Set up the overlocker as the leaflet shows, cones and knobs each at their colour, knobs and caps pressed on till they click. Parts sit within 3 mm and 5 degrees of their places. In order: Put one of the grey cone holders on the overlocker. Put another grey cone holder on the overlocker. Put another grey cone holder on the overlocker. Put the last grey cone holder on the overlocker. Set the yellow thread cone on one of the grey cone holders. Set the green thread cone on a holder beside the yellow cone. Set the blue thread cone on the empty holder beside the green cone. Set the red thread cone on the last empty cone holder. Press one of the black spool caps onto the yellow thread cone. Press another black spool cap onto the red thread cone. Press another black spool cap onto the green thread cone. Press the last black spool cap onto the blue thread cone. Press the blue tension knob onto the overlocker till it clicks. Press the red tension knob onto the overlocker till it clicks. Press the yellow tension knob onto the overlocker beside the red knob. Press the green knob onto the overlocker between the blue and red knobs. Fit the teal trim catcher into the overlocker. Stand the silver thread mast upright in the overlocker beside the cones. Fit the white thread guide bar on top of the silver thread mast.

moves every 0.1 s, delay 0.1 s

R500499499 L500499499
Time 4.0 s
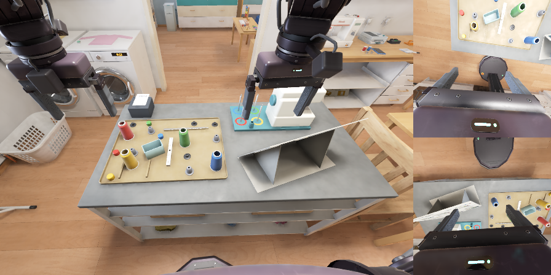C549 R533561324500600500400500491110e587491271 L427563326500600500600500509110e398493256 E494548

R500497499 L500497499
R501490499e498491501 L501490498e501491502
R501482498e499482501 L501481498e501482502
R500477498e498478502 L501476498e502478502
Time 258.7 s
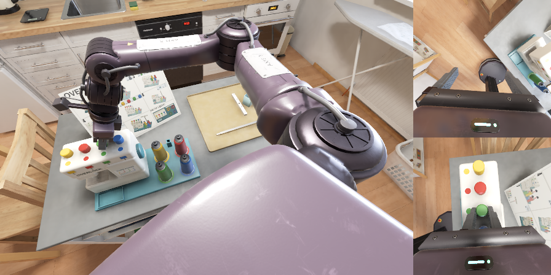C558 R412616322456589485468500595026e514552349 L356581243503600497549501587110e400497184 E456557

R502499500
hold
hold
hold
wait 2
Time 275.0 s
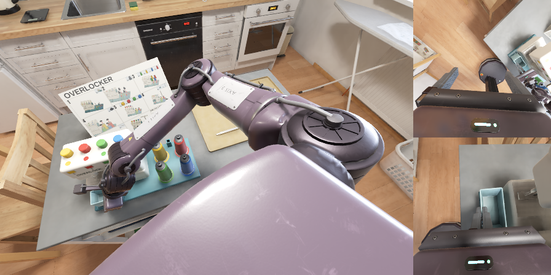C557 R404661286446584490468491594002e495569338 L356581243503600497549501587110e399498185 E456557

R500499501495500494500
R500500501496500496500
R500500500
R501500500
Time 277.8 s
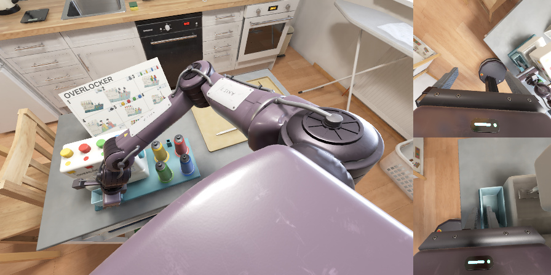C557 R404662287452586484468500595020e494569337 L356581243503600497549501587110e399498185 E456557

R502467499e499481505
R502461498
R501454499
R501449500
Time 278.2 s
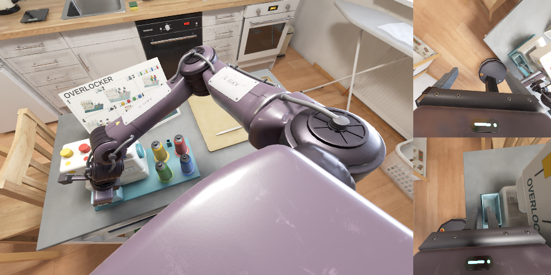C557 R404647287452586484468500595020e495562340 L356581243503600497549501587110e399497185 E456557

R502446500
R502446500
R502447500
R501447500500500499500
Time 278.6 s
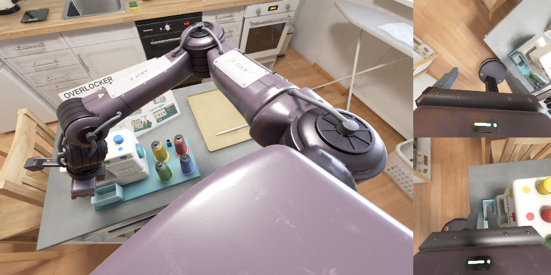C557 R404623287452586484468500595020e496550342 L356581243503600497549501587110e399497185 E456557

R501447500
R502447501500501500503
R505448507500504499500e504472498
R508453514500507498500e508472499
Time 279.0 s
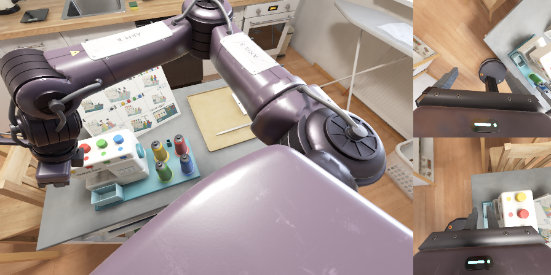C557 R405600288452586485469500595020e497539342 L356581243503600497549501587110e399498185 E456557

R511470525501512498500
R514489533501516497500
R516504537500518497500
R517513538500519497500
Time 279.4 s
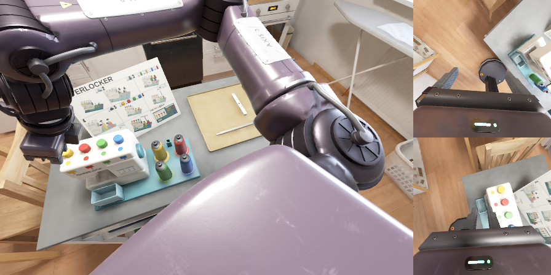C557 R409589300453588495489500599023e502530343 L355581243503600497549501587110e399498185 E456557

R517516537500518497500e513502506
R516515536500518497500e513495504
R517515536500519497500e511496503
R517516535500518497500e510503504
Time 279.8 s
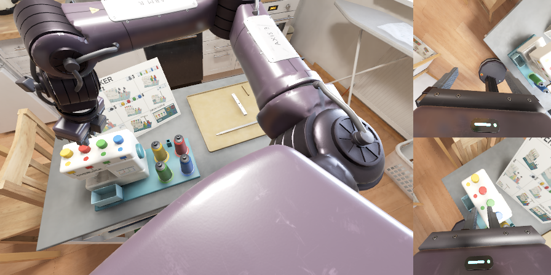C557 R416596316458590507518501598023e509530346 L355581243503600497549501587110e399498185 E456557

R517516535499518497500e510503504
R518516535499519497500e509497502
R519515535499519497500e509497502
R520515532499518497500
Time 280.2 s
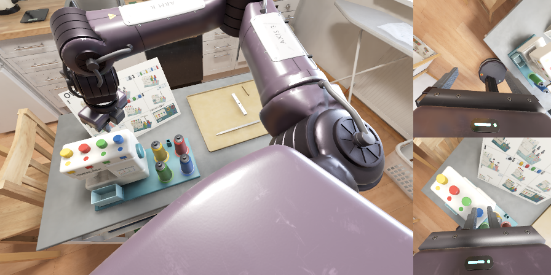C557 R423604332466592517545500589023e514530347 L355581243503600497549501587110e399498185 E456557

R521515531499518497500
R522516529498518498500
R522516528498518498500e508500502
R523516528498518498500e505496500
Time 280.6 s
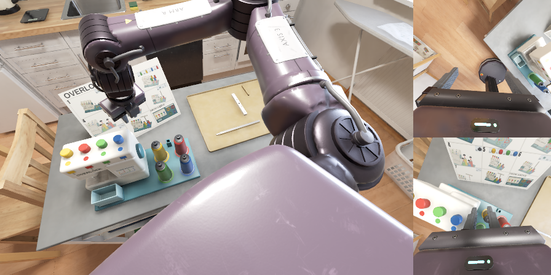C557 R432611345475594522568501573023e519533349 L355581243503600497549501587110e399498185 E456557

R523515526498518498500
R525515524497519498500
R526515523497519498500
R526516522498518498500
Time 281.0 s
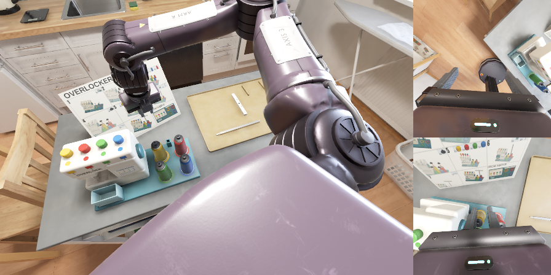C557 R442618357485596524586501551023e523533350 L355581243503600497549501587110e399498185 E456557

R527516520498518499500
R528515518497518499500
R529515517497518499500
R530516516497518499500
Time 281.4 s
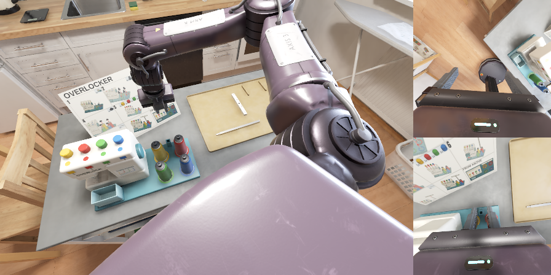C558 R454625366494597523597500525023e528537351 L355581243503600497549501587110e399498184 E456557

R531516515497518500500e514505501
R531515513497519500500e513506501
R532514511497519500500e515507500
R533516509497518500500e516510500
